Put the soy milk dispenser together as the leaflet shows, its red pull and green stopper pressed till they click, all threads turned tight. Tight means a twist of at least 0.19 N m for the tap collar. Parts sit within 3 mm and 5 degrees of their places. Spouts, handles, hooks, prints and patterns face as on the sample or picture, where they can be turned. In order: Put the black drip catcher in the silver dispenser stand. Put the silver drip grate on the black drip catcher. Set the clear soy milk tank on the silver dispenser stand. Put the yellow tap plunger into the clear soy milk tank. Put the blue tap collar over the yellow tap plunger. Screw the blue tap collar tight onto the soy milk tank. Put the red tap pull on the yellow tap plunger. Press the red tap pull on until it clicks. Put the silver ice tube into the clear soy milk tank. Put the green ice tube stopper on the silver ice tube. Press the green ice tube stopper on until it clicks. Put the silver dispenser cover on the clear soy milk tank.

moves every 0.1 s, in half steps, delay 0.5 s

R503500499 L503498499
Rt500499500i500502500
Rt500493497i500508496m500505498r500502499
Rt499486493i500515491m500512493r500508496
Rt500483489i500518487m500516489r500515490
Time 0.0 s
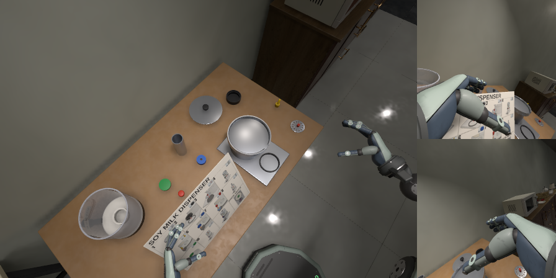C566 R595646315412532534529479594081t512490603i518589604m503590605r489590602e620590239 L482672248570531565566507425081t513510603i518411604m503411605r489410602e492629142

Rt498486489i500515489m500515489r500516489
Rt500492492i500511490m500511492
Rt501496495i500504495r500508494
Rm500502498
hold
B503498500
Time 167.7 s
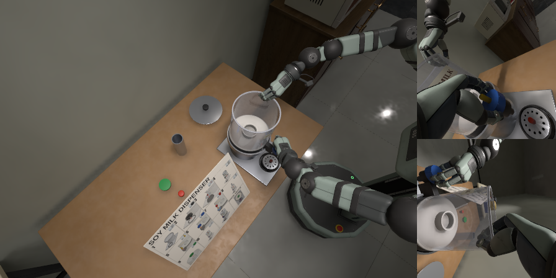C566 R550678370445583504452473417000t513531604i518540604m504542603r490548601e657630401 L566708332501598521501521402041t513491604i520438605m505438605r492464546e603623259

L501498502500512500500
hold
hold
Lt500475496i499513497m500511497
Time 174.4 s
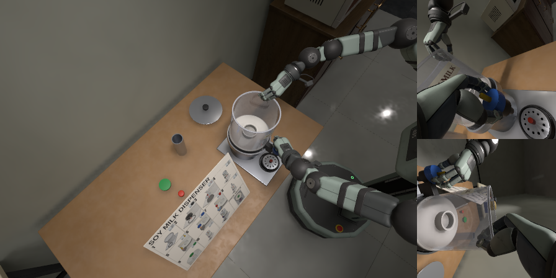C566 R550678370445583504452473417000t513531604i518540604m504542603r489548601e657630401 L566708331498598520513520403040t512489605i520436605m505437605r491464547e605621257

L503498501500538500500
L503498501500526500500
L503498501502514499500t497473494
hold
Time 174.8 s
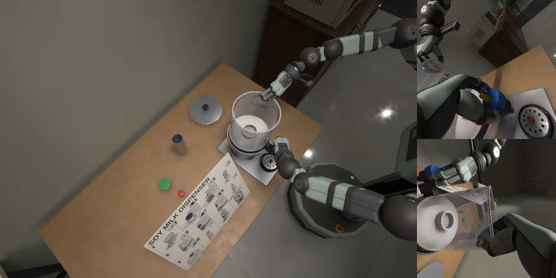C566 R550678370445583504452473416000t513531604i518540604m504542603r489548601e657630401 L566708331504598520485520403041t514490605i520436605m505437605r491464546e602625260

hold
L503498501500510500500t495473494
L501500502501518502500
L500500500501520502500
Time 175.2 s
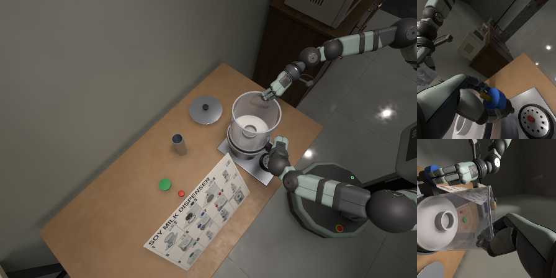C566 R550678370445583504452473416000t513531604i518540604m504542603r489548601e657629401 L566708331508598519467520408040t517490605i519436606m504438605r491464546e599629263

L502500499500520500500t493473494
L502498499500520500500
L502498499502518499500
L502498499503514501500
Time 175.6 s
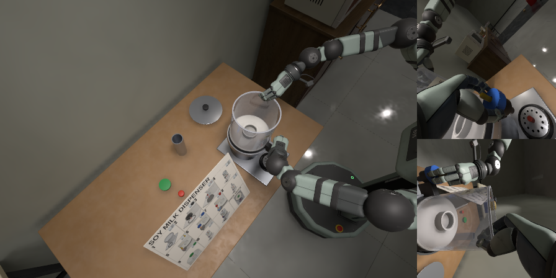C566 R551678370445583504452473417000t513531604i518540604m504542603r489548601e657630401 L566708331509598518461520410040t517490605i520436606m504438605r491464546e598631264

L502498499501510502500t492473493i499515497
L503498501500508500500
L502498499502508499500t491474493
R502498499500500500500 L502498499500500500500
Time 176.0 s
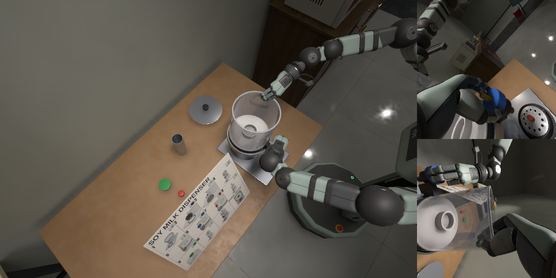C566 R550678370445583504452473417000t513531604i518540604m504542603r489548601e657630401 L566708332512598516449520416040t516489605i520436606m504438605r491464546e596634267

hold
hold
hold
Lt491474494
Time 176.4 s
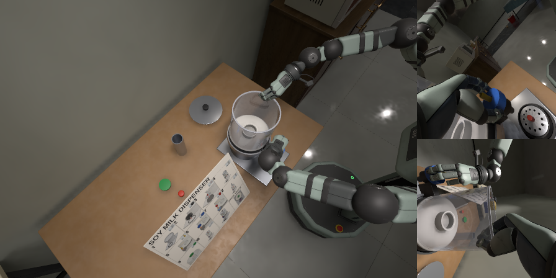C566 R550678370445583504452473417000t513531604i518540604m504542603r489548601e657630401 L566708332513598516445520419040t516489605i520436606m504438605r491464546e596636268

Rt507534481i498485492m501488492 Lt496477495i499514497m501511496
R502500499t503517494i499493497m500494497r500498499 Lt496489499i500506499m501505499
Rt500499500i500501500m501500500r500501500 L503500501t501500500i499500500m500500501
Rm500501500 Lt500501500i499499500m500499500
Ri500501500r500501500
Rt501500500i500501500m500501500r500501500 Lt499500500i500499500m500499500
Rt500499500i500502500m500502500r500502500 Lt499501500i500499500m500498500
Rt500496499i500507500m500507500r500506500 Lt499505500i500494500m500493500r500501501
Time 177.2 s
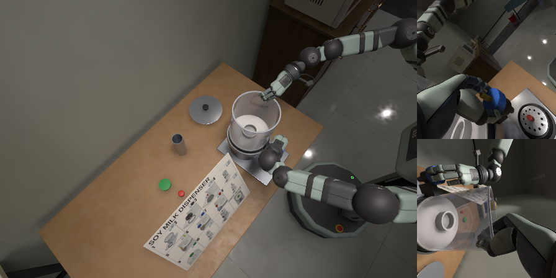C566 R551678370445583504452473416000t512530604i517540605m503543603r489548601e657630401 L566708332512598516446520418042t515490605i521435606m504437606r491464546e596635268

R504500500t500492499i500513500m500511501r500509501 Lt498508499i500492499m501490499r500501504
Rt500489500i500515501m500513502r500511501 Lt498507500i500492500m501490500r501502506
Ri500514501m500512502r500510501 L504498500t498503500m501494500r501501506
Rt500496501m500507501 Lt499500500r500501505
Rr501502500 Lr500500503
